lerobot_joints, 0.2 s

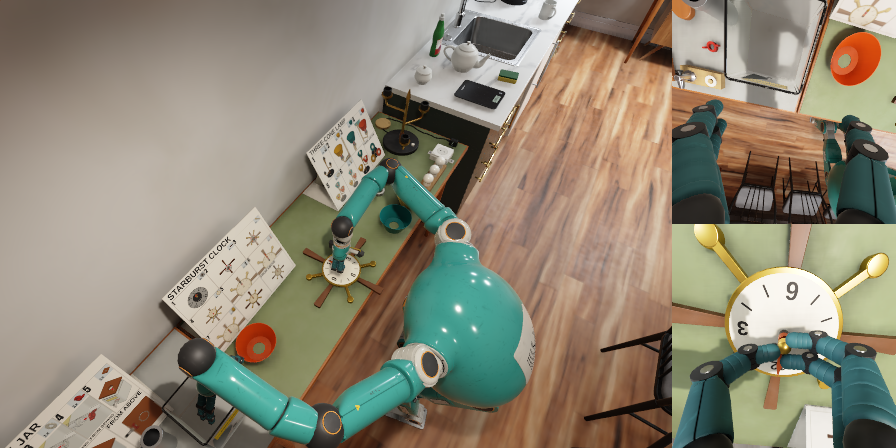R joints 122 62 -79 118 99 -85 -11, 443 -97 51, 0 1 -100, -6 100 0, 2, tips 0 -12 130, 12 10 131, -12 3 129. L joints 158 88 -104 63 -73 114 -84, 519 480 291, 0 0 -100, 0 -100 0, 126, tips 0 75 145, 12 -74 147, -12 -74 147. Torso joints 324. Base. Camera 163 603 1298, 24 -56 -80, -92 -39 0
{"right_j1.pos": 122.3, "right_j2.pos": 61.9, "right_j3.pos": -78.9, "right_j4.pos": 117.9, "right_j5.pos": 99.1, "right_j6.pos": -85.4, "right_j7.pos": -10.7, "right_grip.pos": 1, "right_thumb_x.pos": 0.0, "right_thumb_y.pos": -12.4, "right_thumb_z.pos": 129.6, "right_index_x.pos": 11.5, "right_index_y.pos": 9.8, "right_index_z.pos": 131.4, "right_middle_x.pos": -11.5, "right_middle_y.pos": 3.1, "right_middle_z.pos": 128.6, "left_j1.pos": 157.6, "left_j2.pos": 88.5, "left_j3.pos": -104.4, "left_j4.pos": 63.0, "left_j5.pos": -73.1, "left_j6.pos": 113.5, "left_j7.pos": -84.2, "left_grip.pos": 100, "left_thumb_x.pos": 0.0, "left_thumb_y.pos": 75.1, "left_thumb_z.pos": 145.4, "left_index_x.pos": 11.5, "left_index_y.pos": -74.1, "left_index_z.pos": 146.5, "left_middle_x.pos": -11.5, "left_middle_y.pos": -74.1, "left_middle_z.pos": 146.5, "t1.pos": 324.2, "forward.pos": 0.0, "left.pos": 0.0, "turn_left.pos": 0.0}

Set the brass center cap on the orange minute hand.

{"right_j1.pos": 122.0, "right_j2.pos": 61.8, "right_j3.pos": -79.0, "right_j4.pos": 117.9, "right_j5.pos": 98.8, "right_j6.pos": -85.2, "right_j7.pos": -10.7, "right_grip.pos": 0, "right_thumb_x.pos": 0.0, "right_thumb_y.pos": -9.5, "right_thumb_z.pos": 127.9, "right_index_x.pos": 11.5, "right_index_y.pos": 2.4, "right_index_z.pos": 127.3, "right_middle_x.pos": -11.5, "right_middle_y.pos": 3.7, "right_middle_z.pos": 128.8, "left_j1.pos": 157.6, "left_j2.pos": 88.5, "left_j3.pos": -104.4, "left_j4.pos": 63.0, "left_j5.pos": -73.1, "left_j6.pos": 113.5, "left_j7.pos": -84.2, "left_grip.pos": 100, "left_thumb_x.pos": 0.0, "left_thumb_y.pos": 75.1, "left_thumb_z.pos": 145.4, "left_index_x.pos": 11.5, "left_index_y.pos": -74.1, "left_index_z.pos": 146.5, "left_middle_x.pos": -11.5, "left_middle_y.pos": -74.1, "left_middle_z.pos": 146.5, "t1.pos": 324.2, "forward.pos": 0.0, "left.pos": -0.2, "turn_left.pos": 0.0}
